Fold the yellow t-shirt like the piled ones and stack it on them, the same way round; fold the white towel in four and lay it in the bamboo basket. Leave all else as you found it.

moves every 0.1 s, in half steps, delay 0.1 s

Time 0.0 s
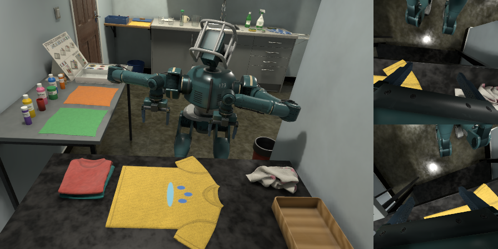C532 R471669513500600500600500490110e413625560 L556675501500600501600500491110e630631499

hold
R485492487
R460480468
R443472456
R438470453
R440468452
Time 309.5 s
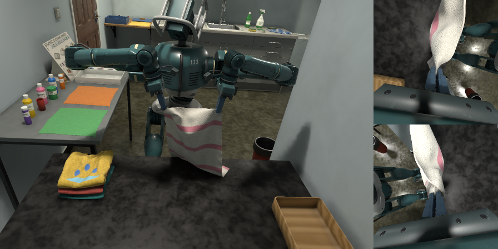C532 R484617464531595500502500400004e396581485 L539618465486599499497500600004e612585495

R470436503 L476438503
R470438503 L476438503
R472438502 L476438503e473460490
R478446501 L480446502
R484456500 L486456501
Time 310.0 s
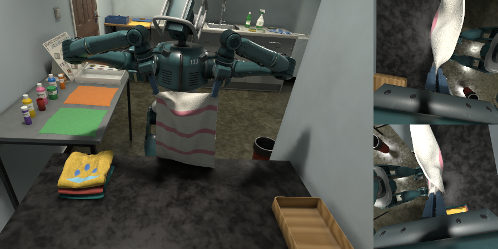C532 R477602465531595500502500400004e394577489 L533603466486599499497500600004e606578492

R485462499 L490462500e484470504
R487462499 L492462500e486462509
R488460501 L490460500e485464507
R488462501 L492462500e485466507
R492478500 L494478499e491478506
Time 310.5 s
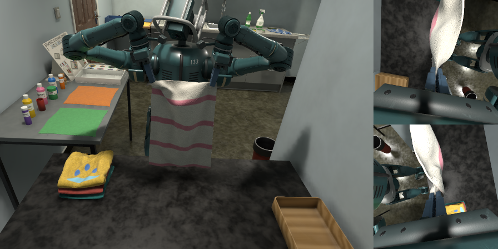C532 R473592465531595501502500400004e394573490 L530592466486599500497500600004e601569493

L498492500
hold
hold
hold
hold
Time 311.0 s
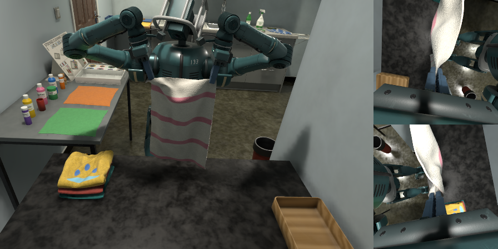C532 R472590465531595501502500400004e394572491 L530591466486599499497500600004e600567494

hold
hold
hold
hold
hold
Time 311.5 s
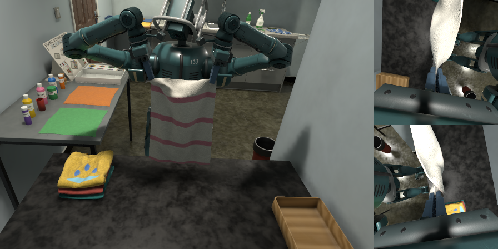C532 R472590465531595501502500400004e394572491 L530591466486599499497500600004e600567494

hold
hold
hold
hold
hold
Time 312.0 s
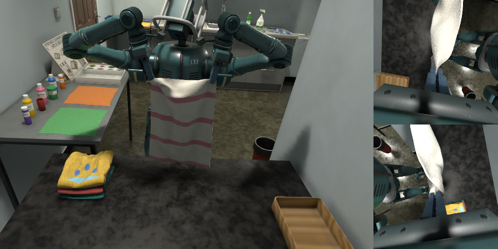C532 R472590465531595501502500400004e394572491 L530591466486599499497500600004e600567494

hold
hold
hold
hold
hold
